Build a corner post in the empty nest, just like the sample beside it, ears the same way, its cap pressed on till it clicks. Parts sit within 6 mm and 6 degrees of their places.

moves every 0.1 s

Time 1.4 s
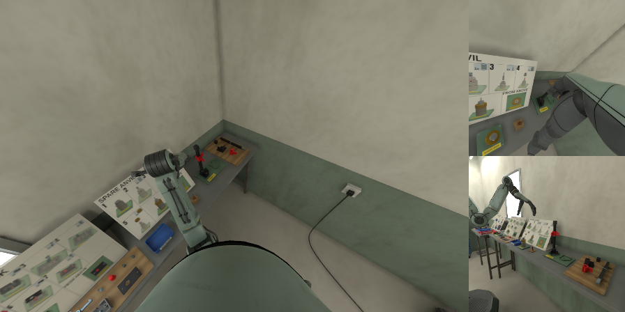C547 R433645357499600501489499599115t519487648i527625649m505626650r484626645e470657284 E498547

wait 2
Ri501500500m501500500r500488501
Ri502500500m502500500r500451492
Ri503500500m502500500r502429465
Rm502500500r503439437
Rr503470444
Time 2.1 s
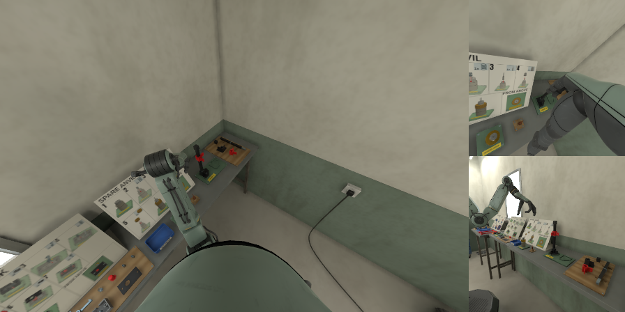C547 R433645357499600501489499599115t519487648i530625649m507626650r484564626e470657284 E498547

hold
Rr500500491
Ri500499500r500500497
R498503495501495500500t500504501i500494501m500496500
R494507486502488500500t500507501i500491501m500493500
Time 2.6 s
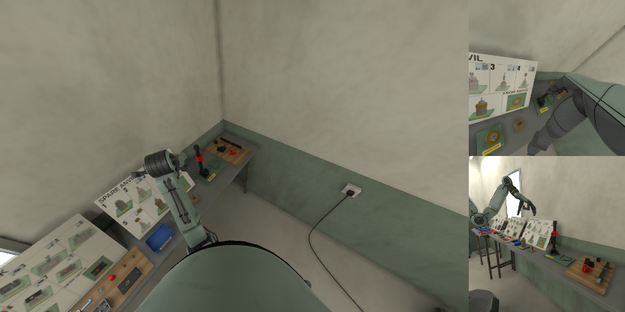C547 R432646356499600502487498599115t519488648i530623650m508625650r486548580e471657283 E498547

R491510481502483500500t500510501i500489500m500490500
R491510479502482500500t500510500i500489500m500489500
R491511479502482500500t500510500i500489500m500489500
R491511480502482501500t500511500i501490500m500489500
R491511481502482501500t500511500i500496500m500489500
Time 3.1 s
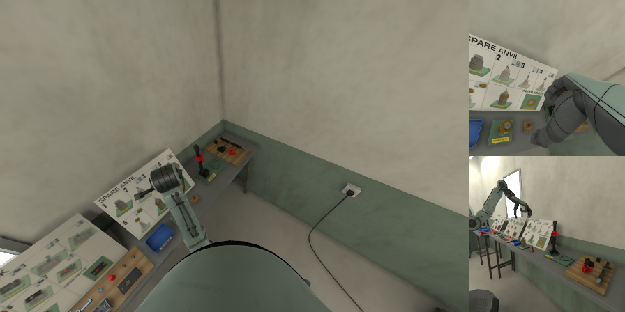C547 R427651346498600506455494589084t520503649i530605650m508609650r486548580e477662273 E498547

R491510481502482500500t500505500i500496500m500495500
R491510480502482500500t500504500i500496500m500495500
R491511480502482501500t500499500i501500500m500499500
R491511480501481501500t500509500i500497500m500495500r500500499
R492510481501482500500t500501500i500499500m500499500r500501500
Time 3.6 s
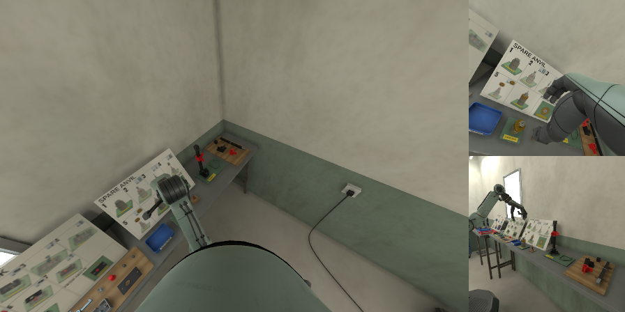C547 R423657336495600509429491570073t520510649i531601650m508601650r486548580e483665264 E498547

R492511481502482500500t500502500m500498500
R491511481502482501500r500500501
R491511480502482501500
R491510481502482500500
R492511481502482500500
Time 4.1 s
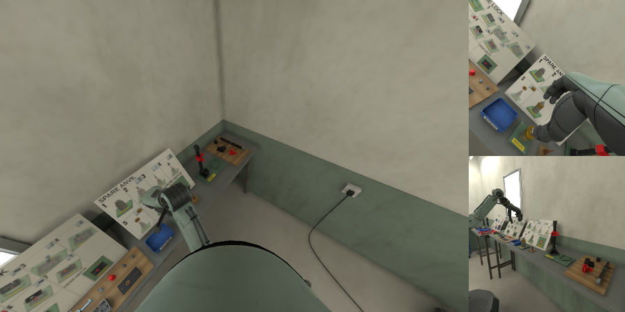C547 R417663324492599511408488538068t520513649i531600650m508599650r486548580e487667258 E498547

R491511481501482501500
R491511480501482500500
R491510480502482500500
R491510481502482501500
R491510481502482500500
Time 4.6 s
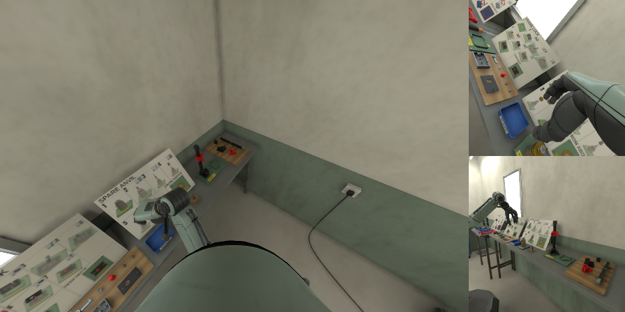C547 R412669313487599512401487504068t520513649i531600650m508599650r486548580e489668255 E498547

R492510481502482500500
R492511481501482500500
R491511481501482500500
R491510481502482500500
R494507486502487500500
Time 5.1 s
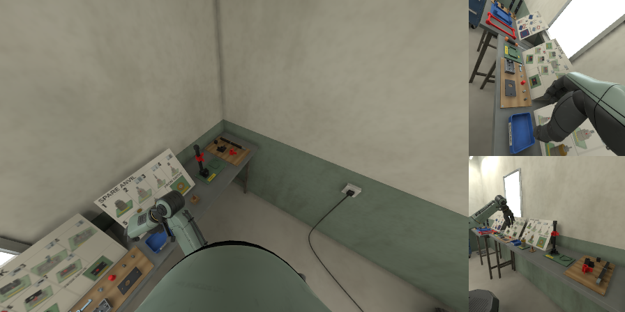C547 R407675303484598511406488469068t520513649i531600650m508599650r486548580e488668254 E498547

R497503494
hold
R501500500499500501500
hold
hold
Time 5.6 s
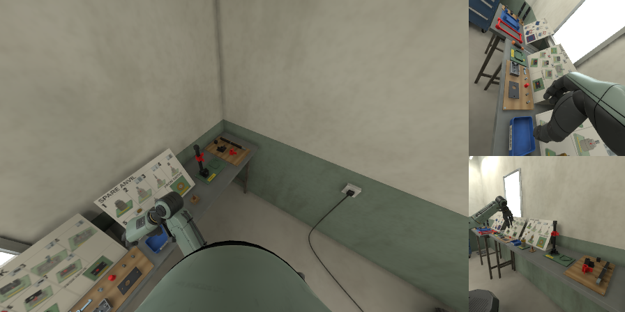C547 R406675301483598511407487464068t520513649i531600650m508599650r486548580e489668254 E498547

B502500497
B507500489
R500500501 B514500478
B520499467
B525499457
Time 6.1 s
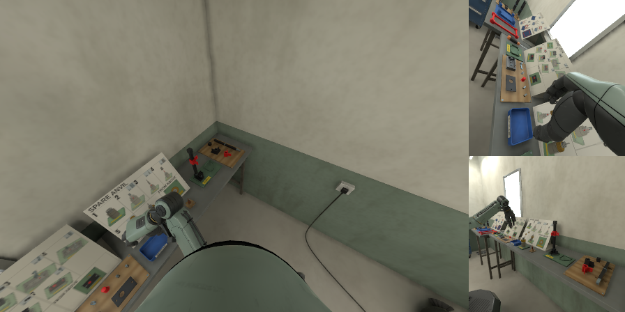C547 R406675301483598511407488464068t520513649i531600650m508599650r486548580e489668256 E498547

R501500502 B530499450
R501500501 B534498444
B537498440
B538498440
B537498440
